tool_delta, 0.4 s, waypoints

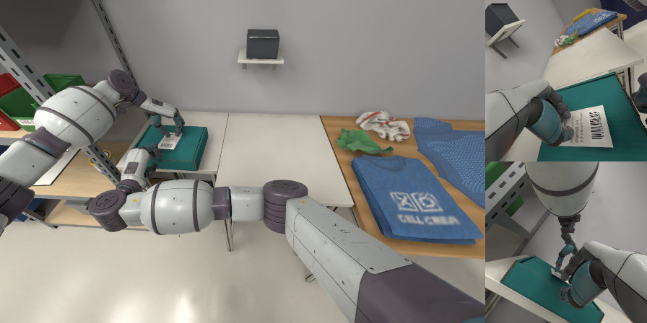R -335 502 456, 6 70 71, 5 -71 70, 16, tips 22 40 153, 30 75 154, 6 77 154. L -312 504 625, 0 100 1, -95 0 -32, 18, tips 21 -39 153, 30 -77 155, 6 -77 154. Base. Head 0 48. Camera 585, 0 74 67, 100 0 0

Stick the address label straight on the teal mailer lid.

R502480502494500500496t499503500i500499500m500496500 L500501505500500500502t501501500i500499501m500500500 B500500500
